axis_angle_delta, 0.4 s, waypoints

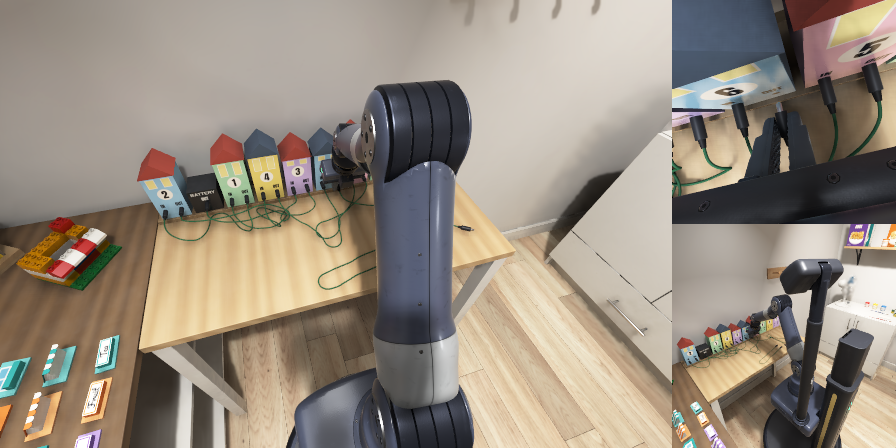R 639 -58 49, 43 1 -90, -1 -100 -1, 11. Base. Head -16 48. Camera 17 131 601, 64 -19 -74, -28 -96 0

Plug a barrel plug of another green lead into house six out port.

position: 0.1 0.0 -0.1; rotation: 0.12 0.10 -0.99 0.3; gripper: 0.0
base: 0.0 0.0 0.0
head: 0.6 0.0
